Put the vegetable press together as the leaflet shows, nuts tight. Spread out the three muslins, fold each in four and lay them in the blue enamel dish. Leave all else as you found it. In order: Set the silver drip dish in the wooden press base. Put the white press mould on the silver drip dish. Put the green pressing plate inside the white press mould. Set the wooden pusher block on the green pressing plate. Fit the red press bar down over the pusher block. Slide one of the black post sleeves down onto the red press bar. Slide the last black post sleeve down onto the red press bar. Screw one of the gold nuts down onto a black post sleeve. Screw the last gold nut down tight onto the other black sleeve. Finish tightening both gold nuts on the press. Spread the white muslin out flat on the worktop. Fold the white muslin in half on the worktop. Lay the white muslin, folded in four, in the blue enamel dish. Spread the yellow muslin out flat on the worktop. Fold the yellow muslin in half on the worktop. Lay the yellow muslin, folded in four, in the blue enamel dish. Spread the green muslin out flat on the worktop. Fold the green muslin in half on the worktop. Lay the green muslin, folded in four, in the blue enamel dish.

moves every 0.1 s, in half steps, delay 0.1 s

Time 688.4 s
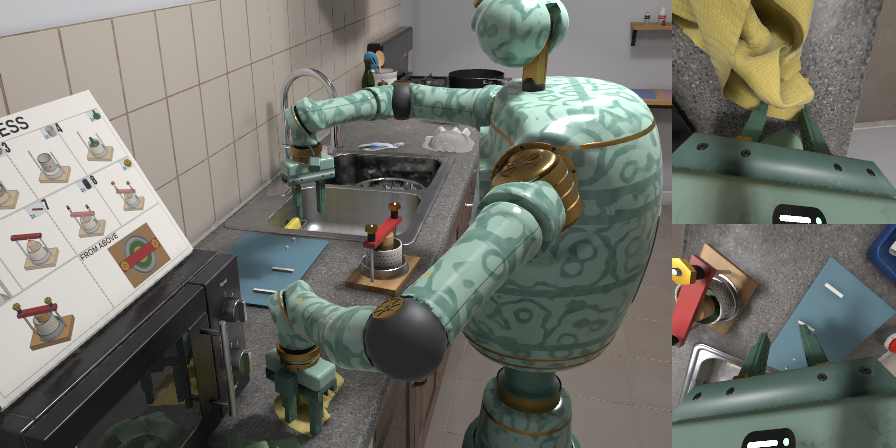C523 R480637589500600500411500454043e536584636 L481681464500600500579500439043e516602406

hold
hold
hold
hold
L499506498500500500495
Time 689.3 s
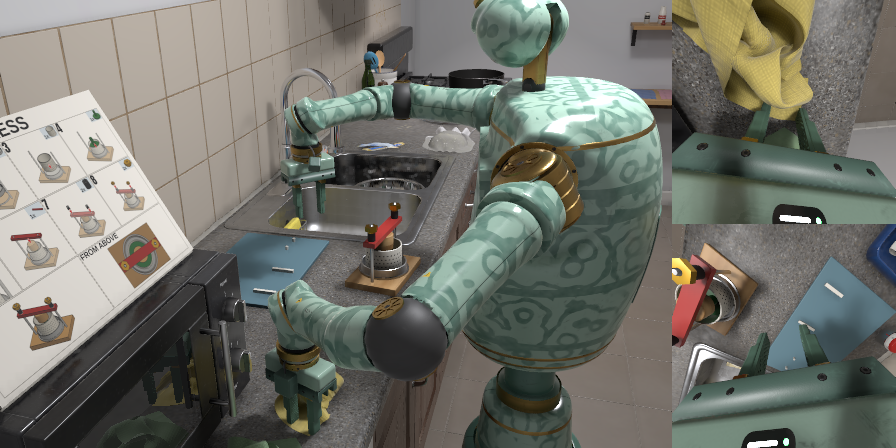C523 R480637589500600500411500454043e536584636 L481681464500600500579500439036e516602406

hold
L502506499
hold
L500506500500500500494
hold
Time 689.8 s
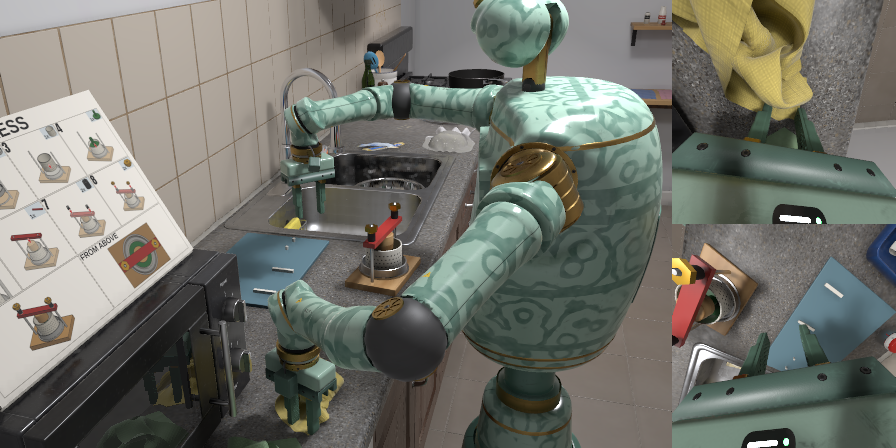C523 R480637589500600500411500454043e536584636 L481681464500600500579500439026e516602406

hold
hold
L502508499500500500496
hold
L501506498
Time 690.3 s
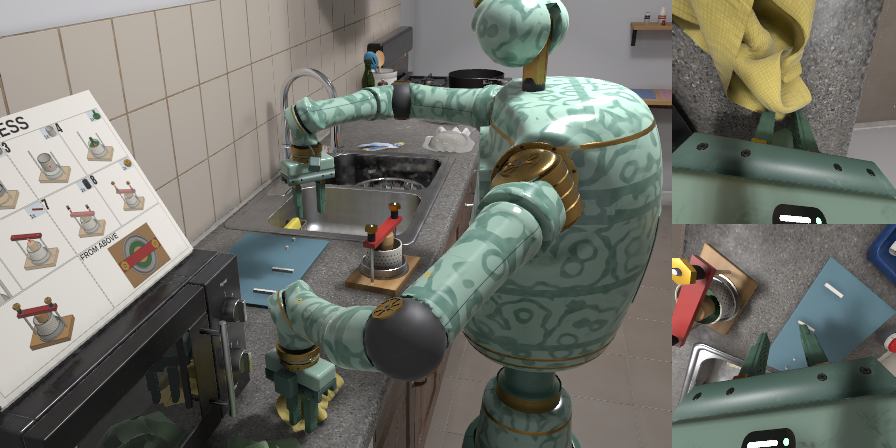C523 R480637589500600500411500454043e536584636 L481681464500600500579500439023e516602406

hold
L502506499500500500494
hold
L502508499
hold
L502506499500500500496
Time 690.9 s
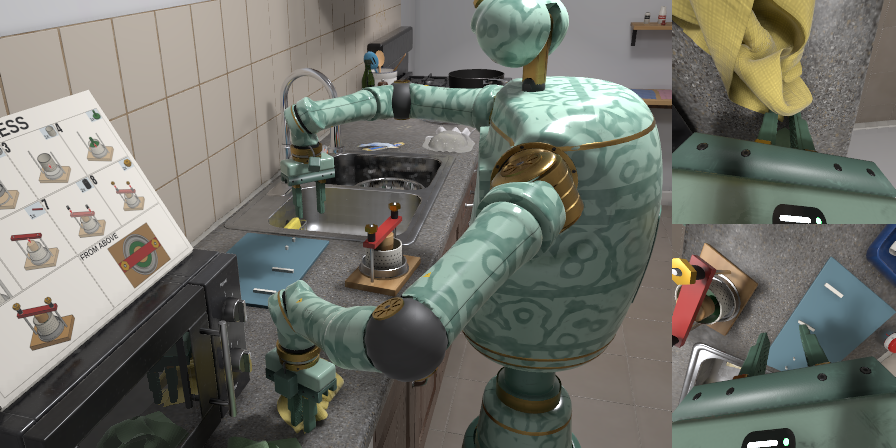C523 R480637589500600500411500454043e536584636 L481681464500600500579500439017e516602406

hold
hold
L501508498
L501508498500498500496
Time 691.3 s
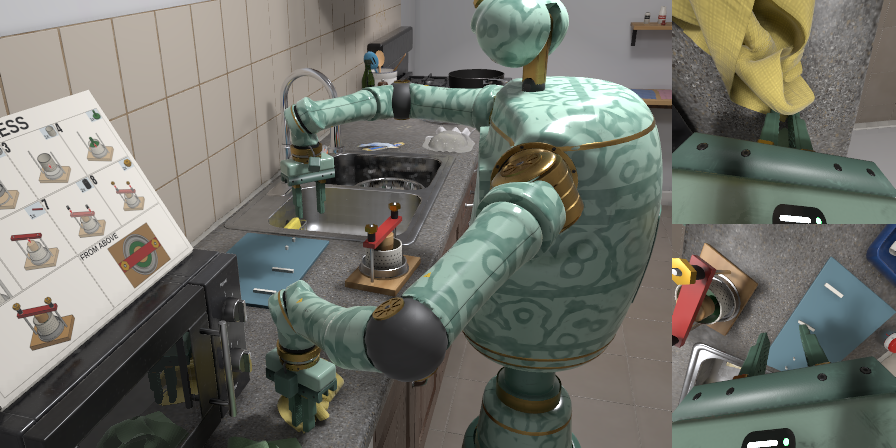C523 R480637589500600500411500454043e536584636 L481681464500600500579500439013e516602406

hold
L502506499499500498500
hold
L502508499500500500496
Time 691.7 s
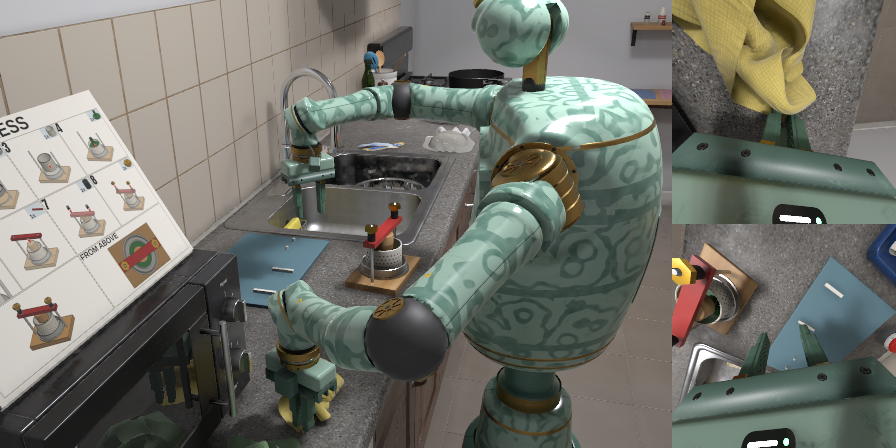C523 R480637589500600500411500454043e536584636 L481681464500600500579500439010e516602406

hold
L501506498500500500504
hold
L501508498499500498495
hold
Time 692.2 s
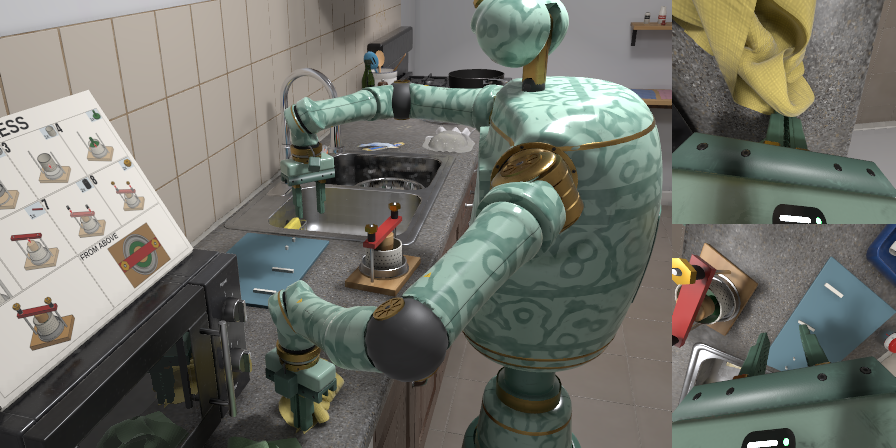C523 R480637589500600500411500454043e536584636 L481681464500600501579501439003e516602406

L501506498
hold
hold
hold
L502508499
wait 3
L506488498500498500500
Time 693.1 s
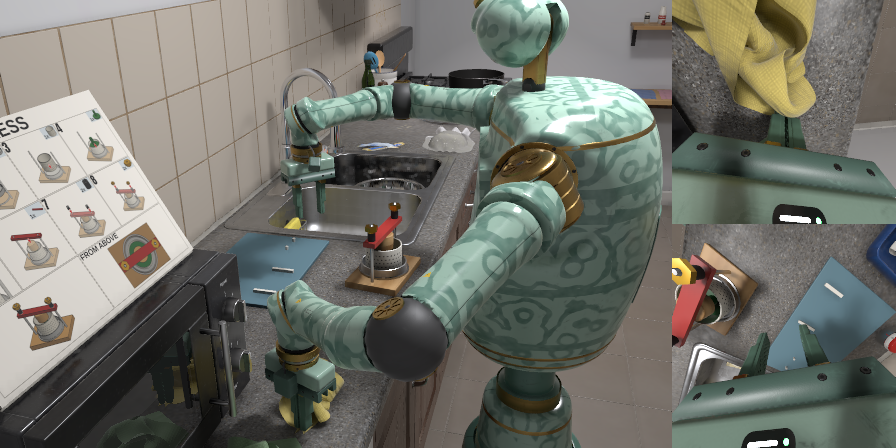C523 R480637589500600500411500454043e536584636 L481681464500600500579500439002e516602406

L510466499
L513438503500498500500
L515420509498496501500
L514410513
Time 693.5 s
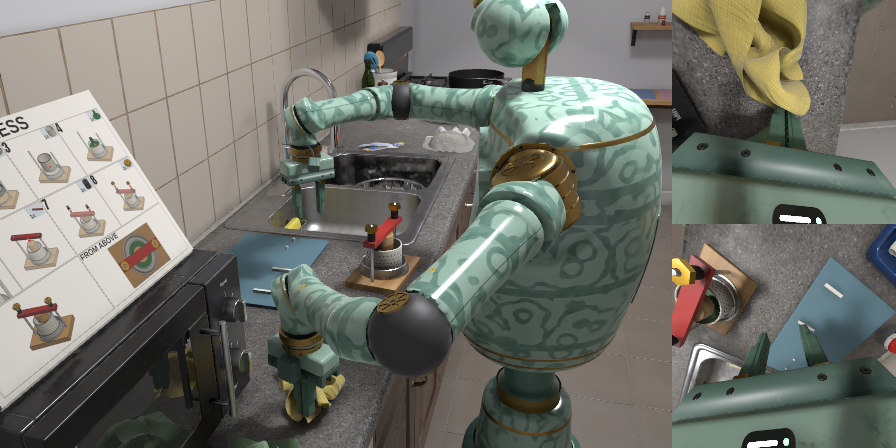C523 R480637589500600500411500454043e536584636 L483672465500600500580501440002e517599404

L512410515499496498500
L509410520499494498500
L507412527
L506414531500496500500
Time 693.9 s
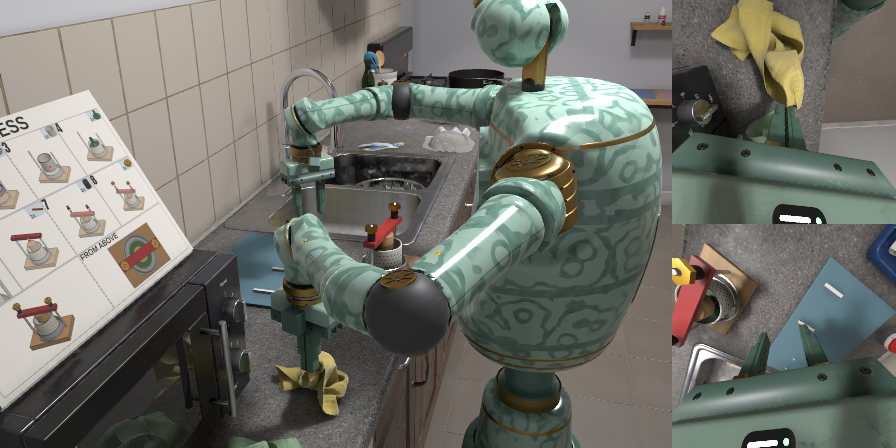C523 R480637589500600500411500454043e536584636 L485653468500600500582500443002e516592403

L507414535500496500500
L508416539500496500500
L507420542499496498500
L506420546499494498500
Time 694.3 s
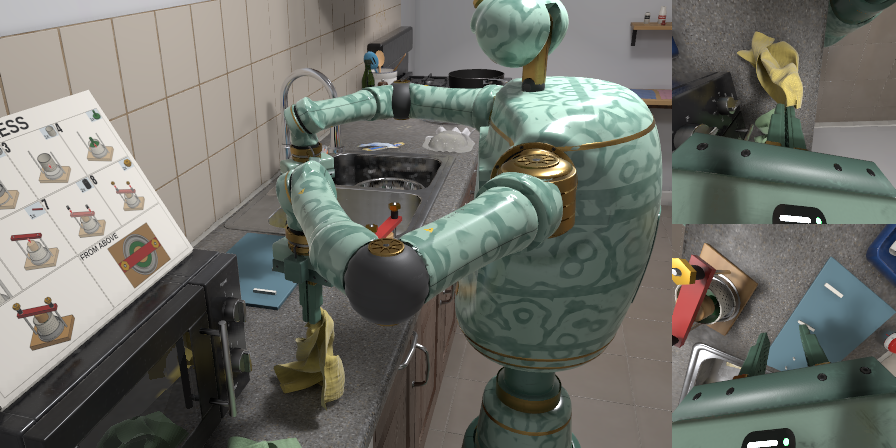C523 R480637589500600500411500454043e536584636 L486633477500600500584500446002e509582409

L507424550500494500500
L508426556503496503500
L507430560503498505500
L505434565503498505500
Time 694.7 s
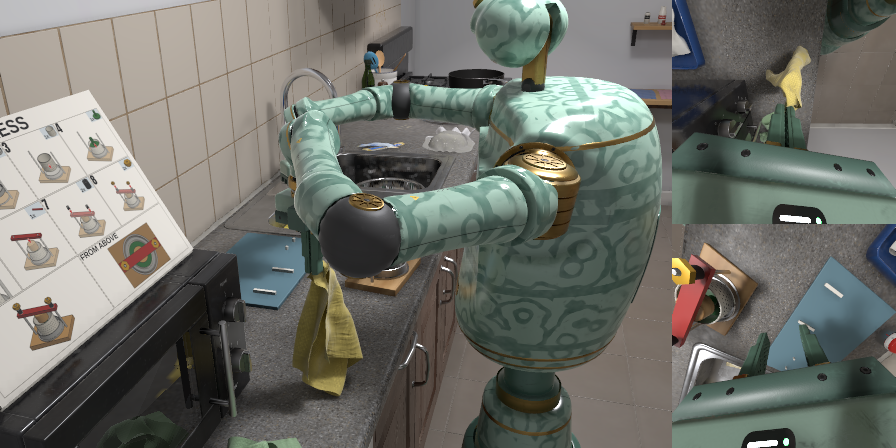C523 R480637589500600500411500454043e536584636 L487619487498600500586502448002e505574416

L503438567505498505500
L502440572506498507500
L503446574504498507500
L504448578503500505500
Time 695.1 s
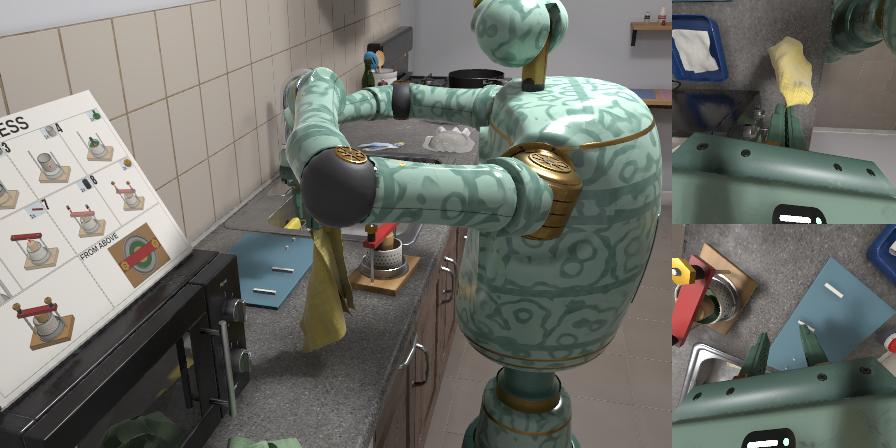C523 R480637589500600500411500454043e536584636 L488604504494600503586507450002e498561431

L502452578505500505500
L500456581506498507500
L500460581504498507500
L503470565503498505500
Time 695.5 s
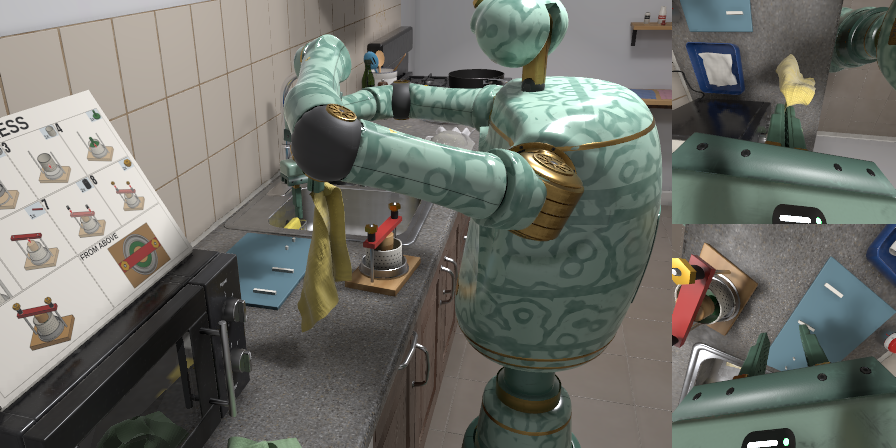C523 R480637589500600500411500454043e536584636 L488596519490599505586511450002e496554443

L502478549
L500488525502500501500
L500496506
hold
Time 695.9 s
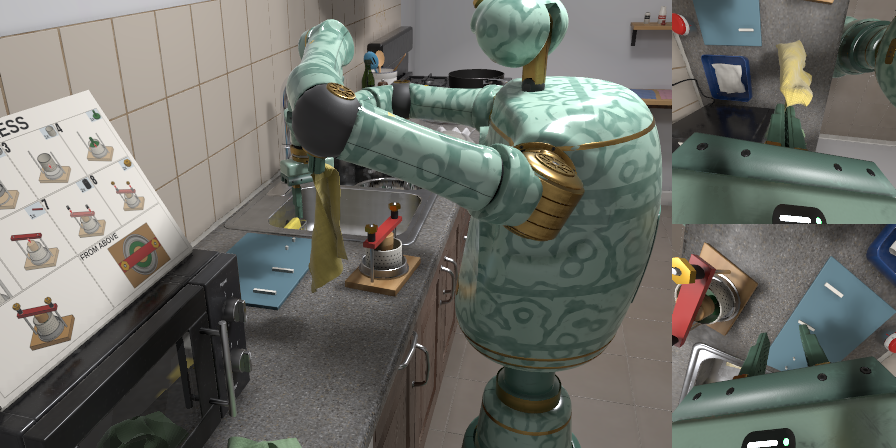C523 R480637589500600500411500454043e536584636 L488592528488599506586513451002e496550453

hold
hold
hold
hold
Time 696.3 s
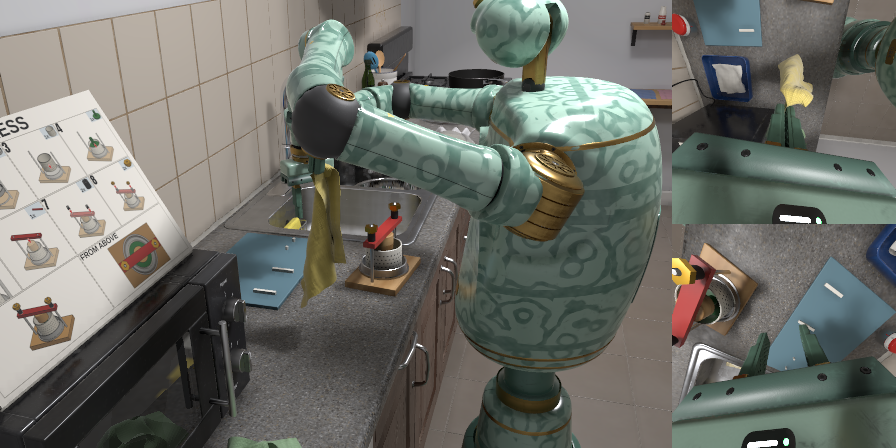C523 R480637589500600500411500454043e536584636 L488592528488599506586513451002e496550453

hold
hold
hold
hold
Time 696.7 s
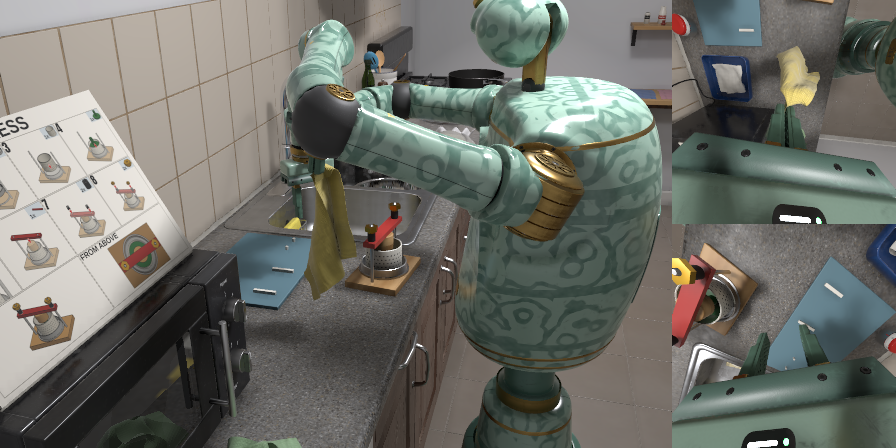C523 R480637589500600500411500454043e536584636 L488592527488599506586513451002e496550453

hold
hold
hold
hold
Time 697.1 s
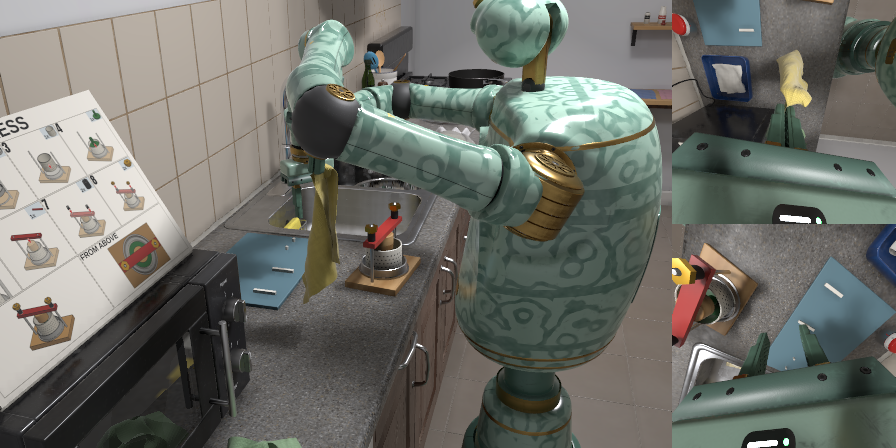C523 R480637589500600500411500454043e536584636 L488592527488599506586513451002e496550453

hold
hold
hold
hold
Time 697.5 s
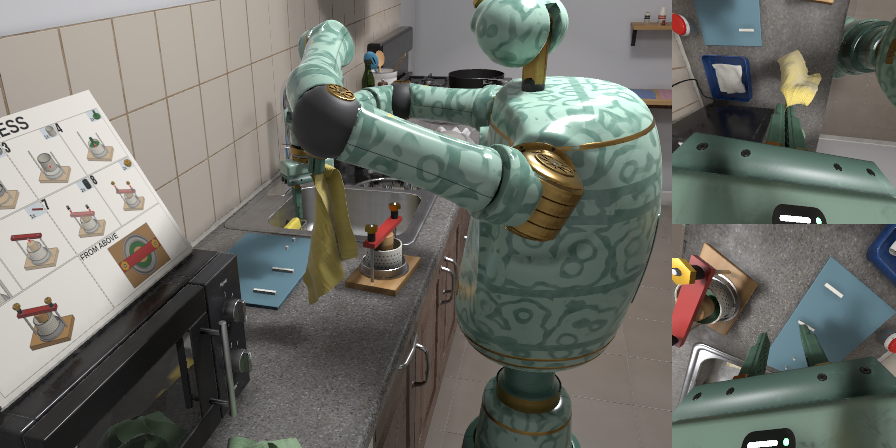C523 R480637589500600500411500454043e536584636 L488592527488599506586513451002e496550453

hold
hold
hold
hold
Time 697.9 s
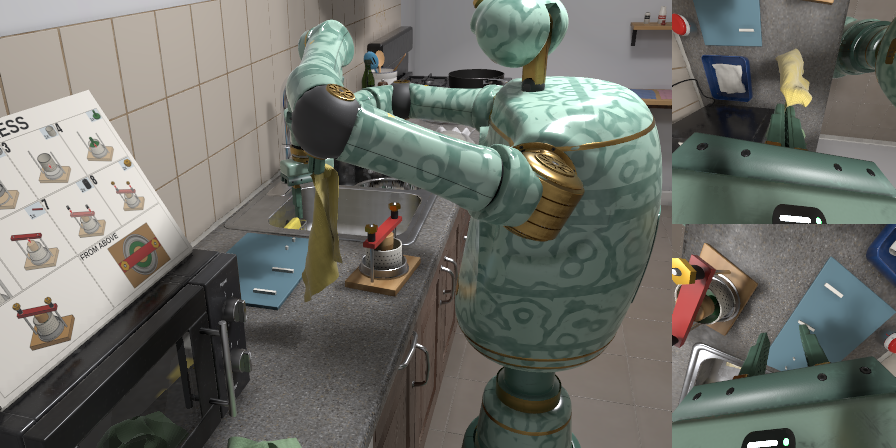C523 R480637589500600500411500454043e536584636 L488592527488599506586513451002e496550453

hold
hold
hold
hold
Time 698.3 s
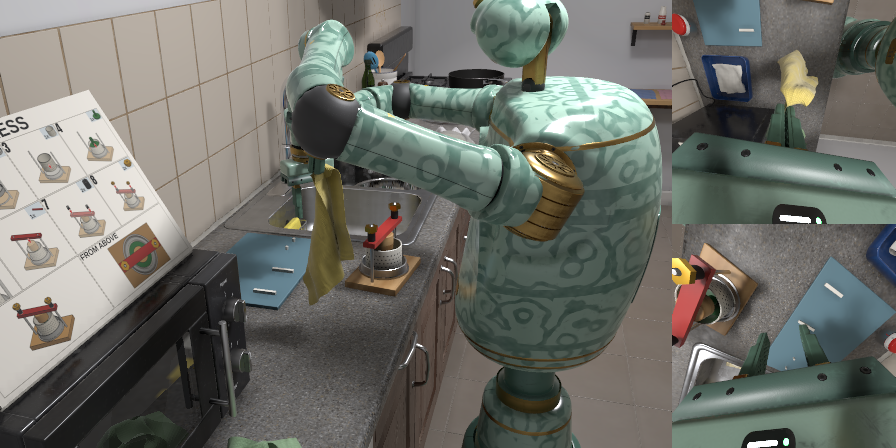C523 R480637589500600500411500454043e536584636 L488592527488599506586513451002e496550453

hold
hold
hold
hold
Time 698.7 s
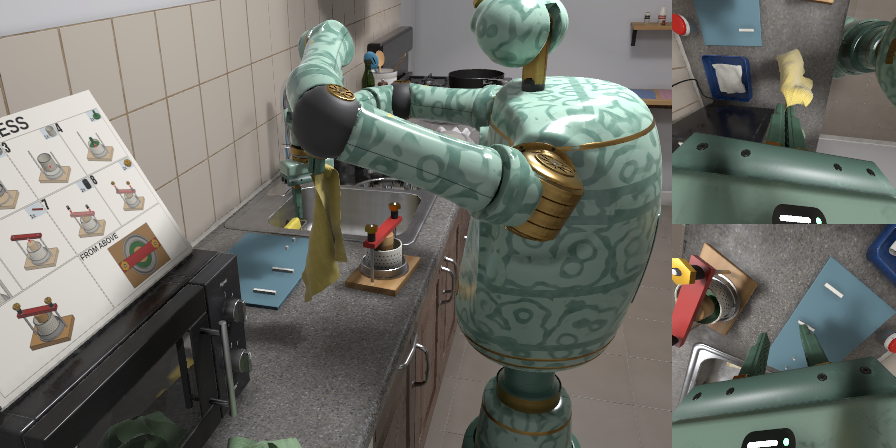C523 R480637589500600500411500454043e536584636 L488592527488599506586513451002e496550453

hold
hold
hold
hold
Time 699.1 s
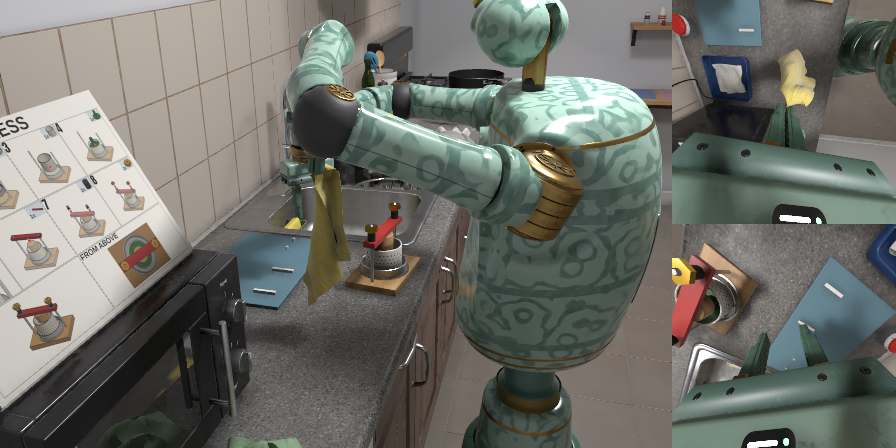C523 R480637589500600500411500454043e536584636 L488592527488599506586513451002e496550453

hold
hold
hold
hold
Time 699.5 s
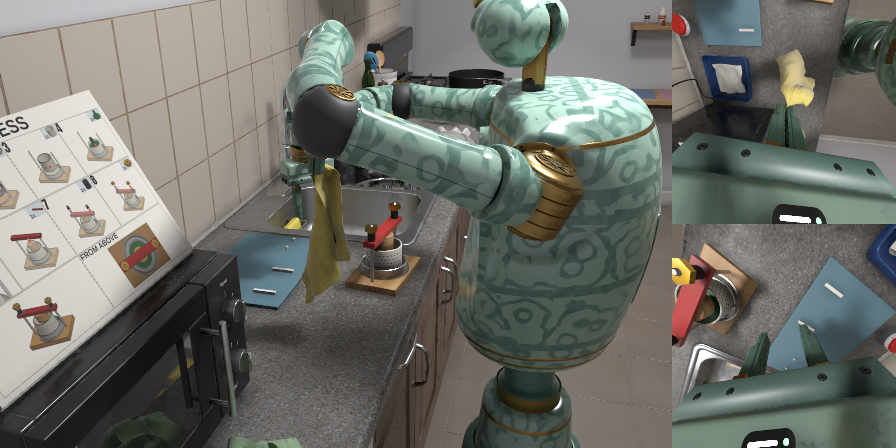C523 R480637589500600500411500454043e536584636 L488592527488599506586513451002e496550453

hold
hold
hold
hold
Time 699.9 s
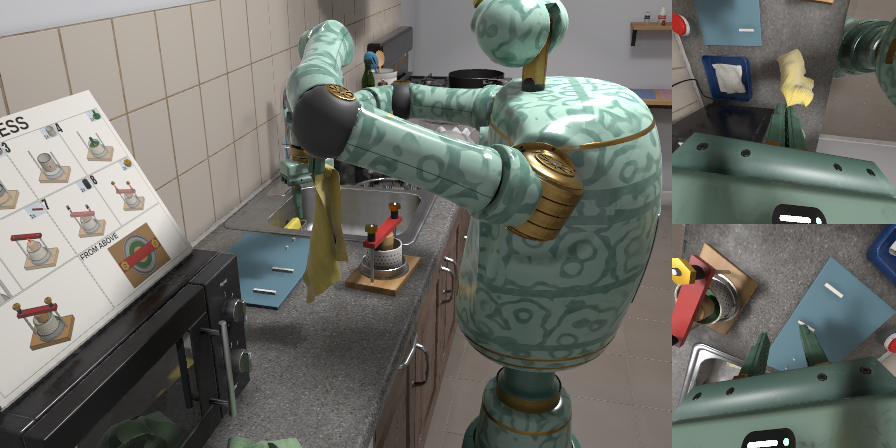C523 R480637589500600500411500454043e536584636 L488592527488599506586513451002e496550453

hold
hold
hold
hold
hold
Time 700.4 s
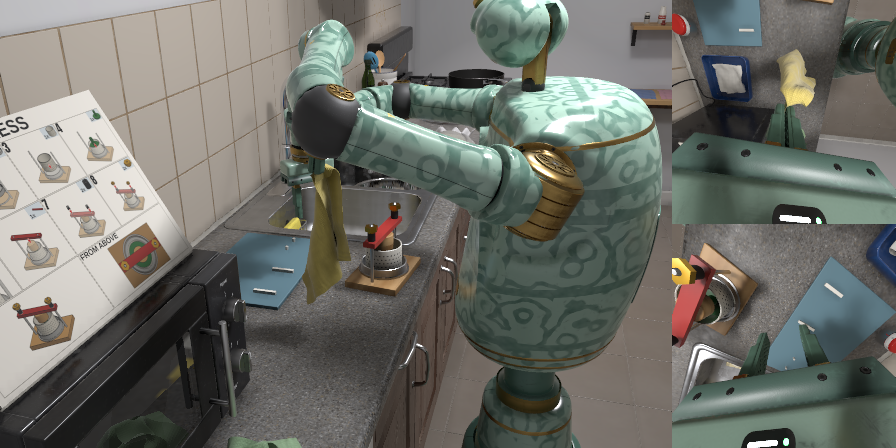C523 R480637589500600500411500454043e536584636 L488592527488599506586513451002e496550453

hold
hold
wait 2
R501496498496504499500 L498498499500494500500
R500494494491510498500 L493496498500486500500
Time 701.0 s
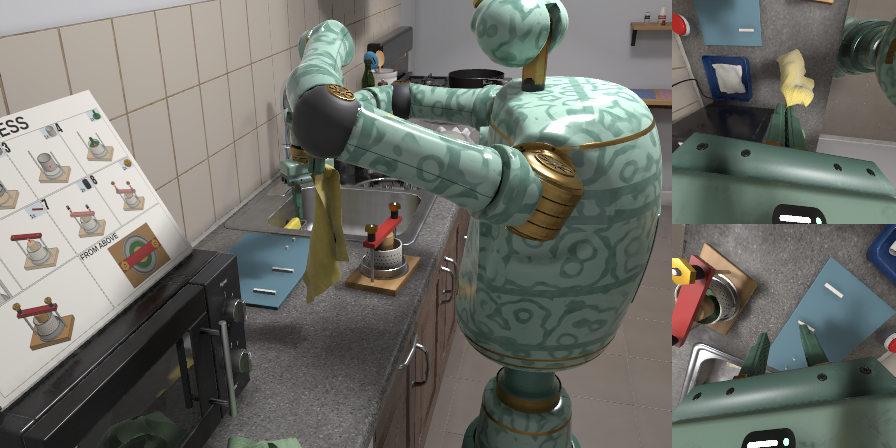C523 R480637589500600500411500454043e536584636 L488592527488599506586513451002e496550453

R499492490484514496500 L489492499499476498500
R500490485480518495497 L485492498501470498500
R500488484478520495500 L484492496501470498500
R499488482478520495500 L484492494499468498500
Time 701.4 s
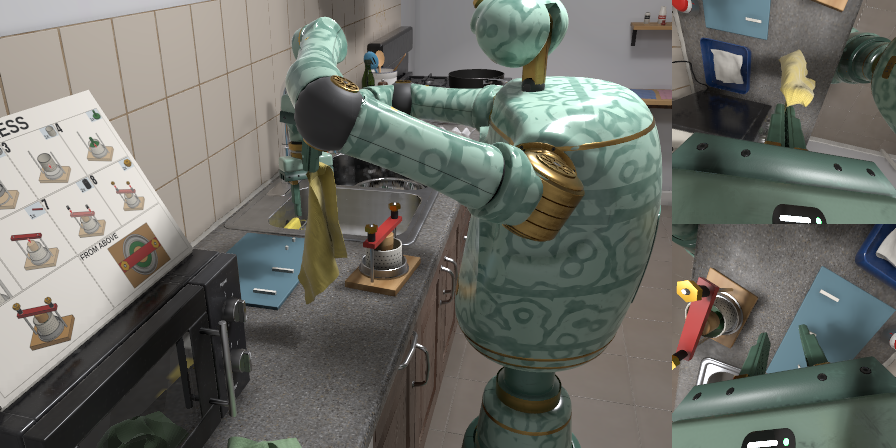C523 R480636587502599488406498465040e537584637 L485591527489599505594512468002e497548454

R499488480476520494500 L484490496499468498500
R498488478476522494500 L485490498499468498500
R498486478478520495500 L485492498501468498500
R498486476478520495500 L484492496501468496500
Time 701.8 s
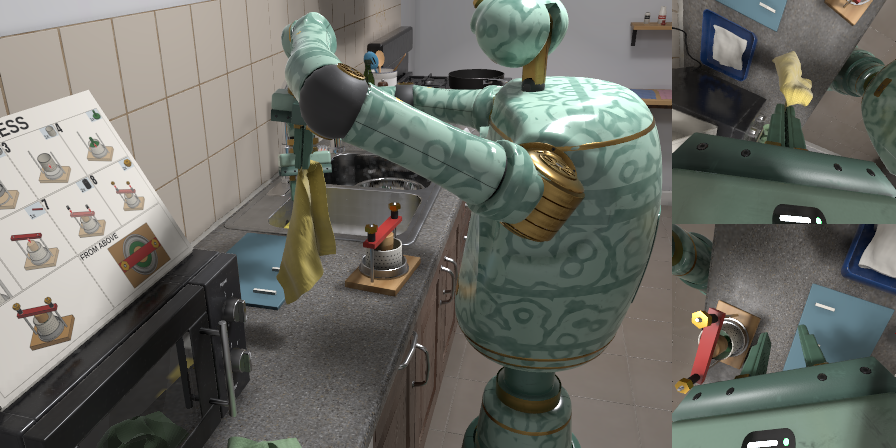C523 R479633582503596471402497480040e538586638 L482589526490600501599510491002e499544455

R495488474476520494500 L484492494499468496500
R495488474476520494500 L484492496499468498500
R496486476477520498500 L485494498499470498500
R497486474477520500500 L484494496499468498500
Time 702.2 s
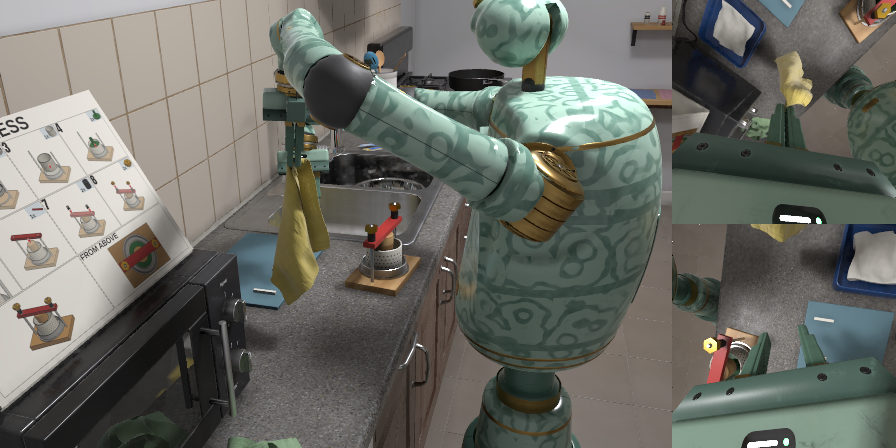C523 R478630577502589454400499495040e540588639 L478588525493600499599507514002e500541456

R497486472476520502500 L484494496501468498500
R496486468476518504500 L482492496501468498500
R493486467477518506500 L482492496501470498500
R493486467475518507497 L482494496502468499500
